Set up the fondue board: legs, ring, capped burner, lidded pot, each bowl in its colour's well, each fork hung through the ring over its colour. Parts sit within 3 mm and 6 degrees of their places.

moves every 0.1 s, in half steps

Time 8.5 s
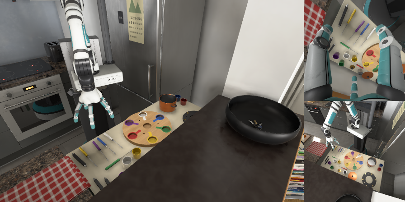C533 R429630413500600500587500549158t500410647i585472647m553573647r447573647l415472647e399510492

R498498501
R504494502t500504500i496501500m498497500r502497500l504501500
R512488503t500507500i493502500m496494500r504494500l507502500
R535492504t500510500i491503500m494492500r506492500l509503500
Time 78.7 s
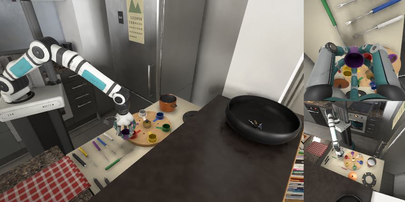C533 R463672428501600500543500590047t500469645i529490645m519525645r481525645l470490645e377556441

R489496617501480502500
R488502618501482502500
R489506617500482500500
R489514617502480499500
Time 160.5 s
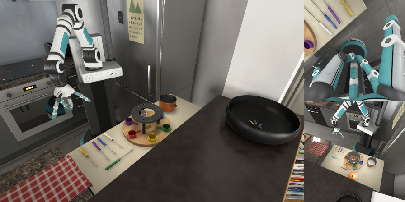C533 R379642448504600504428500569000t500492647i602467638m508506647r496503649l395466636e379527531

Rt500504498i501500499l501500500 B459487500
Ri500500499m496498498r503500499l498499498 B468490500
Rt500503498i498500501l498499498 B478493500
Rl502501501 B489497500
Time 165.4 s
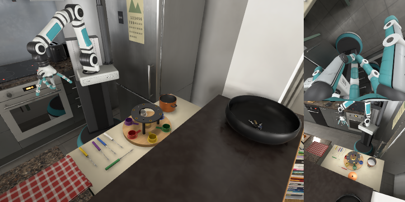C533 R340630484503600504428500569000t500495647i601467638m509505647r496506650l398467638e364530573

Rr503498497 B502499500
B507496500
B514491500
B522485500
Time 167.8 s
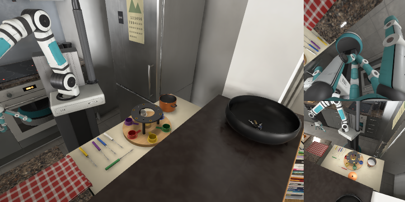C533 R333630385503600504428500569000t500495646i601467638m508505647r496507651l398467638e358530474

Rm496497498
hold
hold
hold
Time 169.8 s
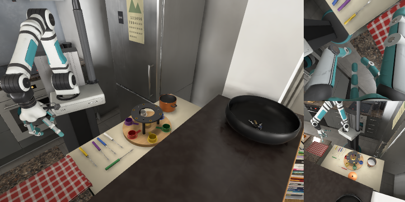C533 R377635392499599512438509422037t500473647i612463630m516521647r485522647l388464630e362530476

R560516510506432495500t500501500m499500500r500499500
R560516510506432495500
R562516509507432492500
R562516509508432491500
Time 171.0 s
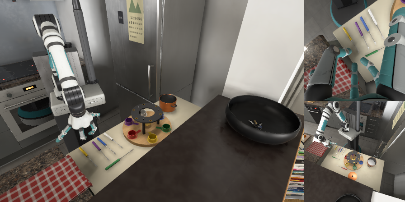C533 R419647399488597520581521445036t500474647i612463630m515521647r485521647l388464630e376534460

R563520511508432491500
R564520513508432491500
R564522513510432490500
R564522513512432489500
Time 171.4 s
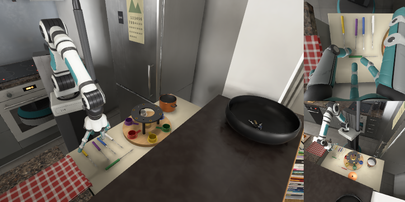C533 R434653401484597520598518495036t500474647i612463630m515521647r485521647l388464630e386538455

R566522511511432487500
R566524511509432488500
R567526513510432490500
R567526513510432490500
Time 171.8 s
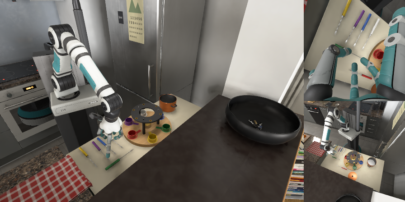C533 R450658404481596518588509547036t500474647i612463630m515521647r485521647l388464630e396544451

R567526513511432487500
R567526513511432487500
R567528513511432487500
R568532512512432489500
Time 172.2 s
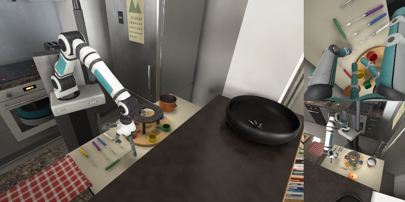C533 R466665406480597516552497585036t500474647i612463630m515521647r485521647l388464630e406551449

R568534512510434490500
R564536513509438488500
R556536511507446490500
R538530507505462494500
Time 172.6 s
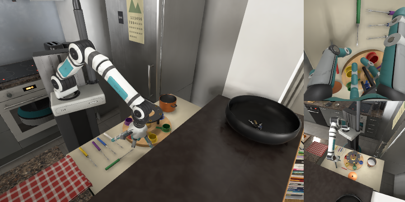C533 R479673408479597513510489599036t500474647i612463630m515521647r485521647l388464630e417560447

R521524505505478496500
R507512502
hold
R497498500500500500500
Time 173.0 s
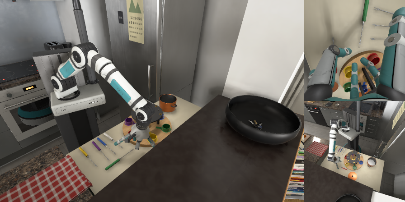C533 R481676409479597514503487599036t500474647i612463630m515521647r485521647l388464630e420563447

hold
R498498501
hold
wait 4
R496496501
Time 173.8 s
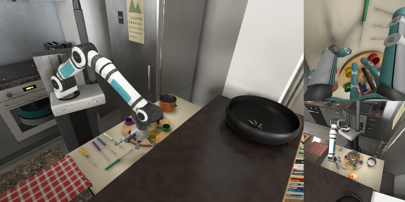C533 R481676409479597514503487599036t500474647i612463630m515521647r485521647l388464630e420563447

hold
hold
hold
R504490502500494497500
R514484505500484497500
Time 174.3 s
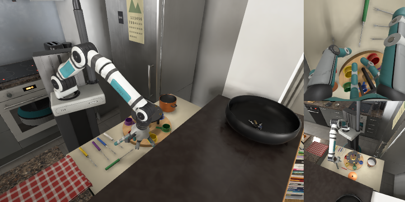C533 R482675409479597514501486599036t500474647i612463630m515521647r485521647l388464630e419563447

R534494509502466493500
R552512514504450489500
R563528515506438488500
R569540516506434488500
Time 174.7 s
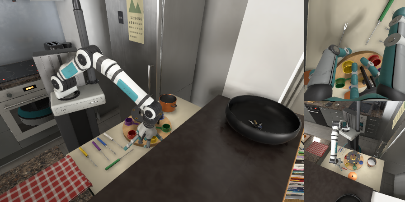C533 R493678411482598510466484593036t500474647i612463630m515521647r485521647l388464630e425569448

R565552514507436490500
R557556513508444491500
R537546510507464492500
R518532504504482495500
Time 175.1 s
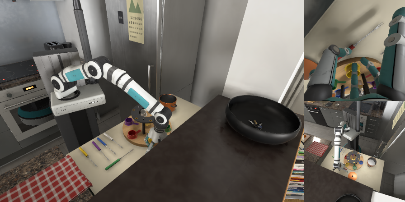C533 R506689414484598508431483570036t500474647i612463630m515521647r485521647l388464630e433582448

R503516500500492497500
hold
hold
R498496501
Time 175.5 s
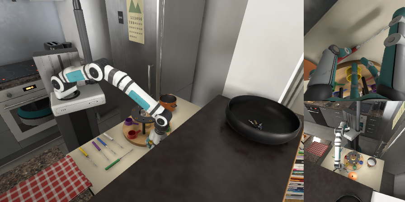C533 R507692414484598508428483568036t500474647i612463630m515521647r485521647l388464630e434583448

hold
hold
hold
R497510500t500503500m497497500r502496500
R500520500501502502500t500505500m497496500r503495500
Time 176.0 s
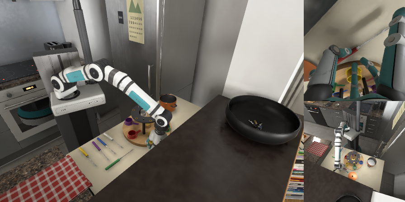C533 R507693414484598508429483568033t500476647i612463630m514520647r486520647l388464630e434584448

R500528500t500505500m497495500r503495500
R500528500t500505500m497495499r504495499
R498518501t500505500m496495499r504495499
R498510501t500505500m496496500r503495500
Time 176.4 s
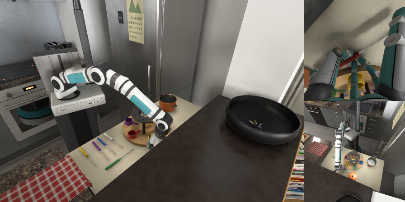C533 R507698414484598509429482568018t500483646i612463630m510514646r490514647l388464630e436589447

R496504501t500504500m497496500r503496500
Rt500504501m497496500r503496500
Rt500499501m497496500r501499500
Rt500500499m499499499r501498499
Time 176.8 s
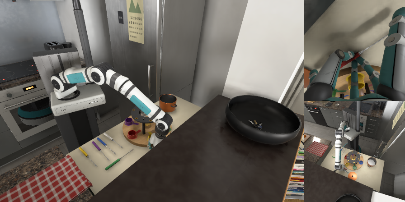C533 R507699413484598508429483568012t500486647i612463630m508511648r492512648l388464630e436589447

Rt500508495i499500501m495493495r506491494l502501502
Rt500517489i496501503m491487489r510485489l505502504
R497496502t500522485i493502506m488483486r513481485l506502505
R497492500i494502505r511483487l506502505
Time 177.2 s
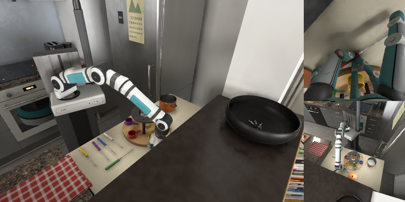C533 R507699414484598509429482568006t500489645i607465634m506509645r494509645l393465634e436589447

R492494489i494502505m490485489r510484488l506502505
R485496476i494502505l506502505
R475498459i494502504l506502504
R466498448i495502503r509484488l506502504
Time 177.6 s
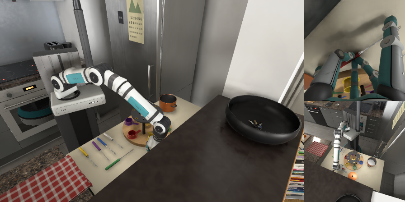C533 R503698407484598509429482568006t500489644i600467640m506509645r494509645l400468640e434588445

R471498454
R480498470i495502503l506502503
R489498486i494502503m491485488
hold
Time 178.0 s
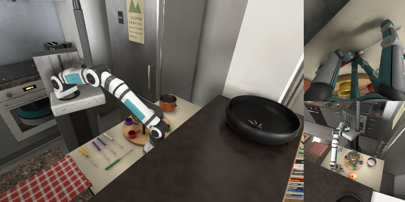C533 R500698401484598509429482568006t500489644i594469643m506509645r494509645l405470642e432588441

Ri496502502l506501503
R497498502i496501502l506501503
Rt500515491i497501501m493488492r507488492l504501502
R497500502t500505497i500499500m498496497r502496497l500501500
Rt500499500i502499499m500501500r500501500l498500499
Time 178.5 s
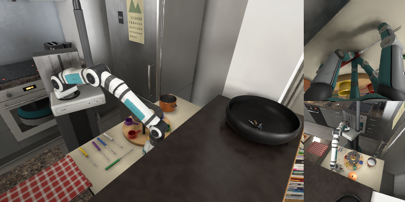C533 R500698401484598509429483568006t500488645i590471645m506509645r494509645l407470643e432588441

Rm500501500
Rm500501500r500501500
R498502501t500500499m500501500r500501500
Rt500497500m501502500r498502500
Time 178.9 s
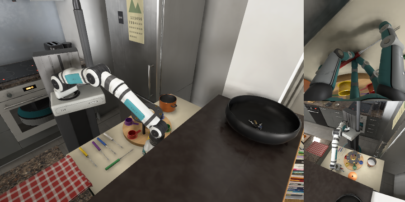C533 R500698401484598509429482568010t500487645i592470644m507511646r493511646l406470643e432588441

Rt500491500i507498496m505507500r495506500l495498497
R497498502t500486501i513496492m508510500r493509500l494497496
R497486502t500490502i513496492m507508501l487495491
R498470501i512496491m504505501r496505501l487495490
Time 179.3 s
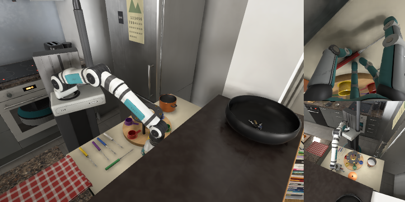C533 R500698401484598509429482568031t500475646i603466637m513519646r487519646l399468638e432588441

R504458509496500498500t500499501i509497493l489496491
R514456519492500493500i507498494l493498494
R530468537488500487500l496499497
R538488549485500483500
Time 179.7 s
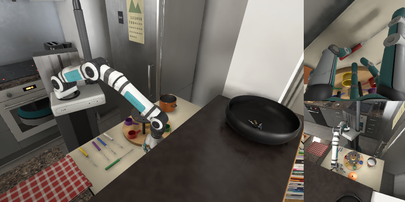C533 R504690405489599503428490569035t500473647i611464631m515520646r485521647l387464629e431580446

R531504542488500487500i502499498
R517512523491500492500i503499497
R505510506
R500502503i501500499
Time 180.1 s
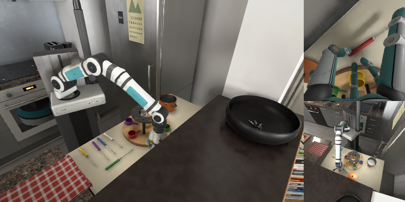C533 R509692411496600496428500569035t500473647i612463630m515520646r485521647l387464629e432577450

Ri502500498
hold
hold
R498508501499498498500t500504500i502499498m499498500r502497500
R498520501499496498500t500505500m498497500r503496500
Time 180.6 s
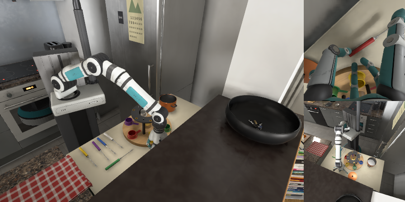C533 R509693411496600496428500569034t500474647i611464631m515520646r486520647l387464629e432578450

R498526501t500505500r503496500
R497526500t500505500m497497500r503496500
R497520500t500505500m498497500r503496500
R497510500t500505500m498497500r503496500
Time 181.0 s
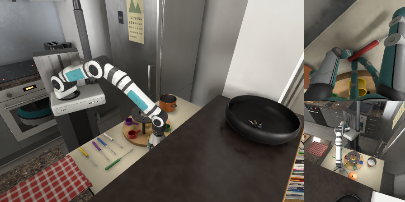C533 R509699411496600496427500568023t500481647i612464630m512517646r489515647l387464629e433581450

R498502501t500505500m498496500r503495500
Rt500505500m497496500r503496500
Rt500505500r503496500
Rt500500499m497496500r499500500
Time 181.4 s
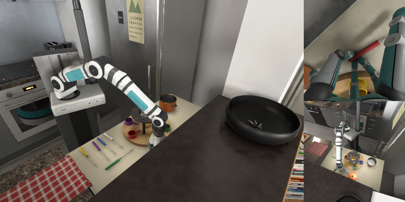C533 R510699411497600496427500568013t500486647i612463630m509513647r492512647l387464629e434581450

Rm497496500
Rt500507496m498497497r503495497l501500500
R496498501t500517491i498501502m494491493r508488493l503501503
R497492500t500525485i495502505m490485488r512482488l506502505
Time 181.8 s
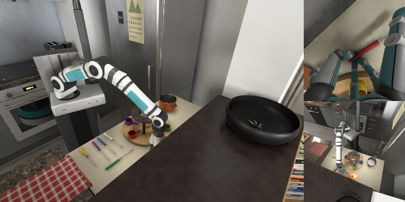C533 R510699411496600496427500568011t500487646i612464630m508511646r493511646l388464630e434581450

R497480500t500525484i492503507m489483487r512481486l506502505
R497466502499500498500t500523484i492502506l506502505
R500446510494504495500i493502505l506502505
R507426520487508492500i494502504l506502505
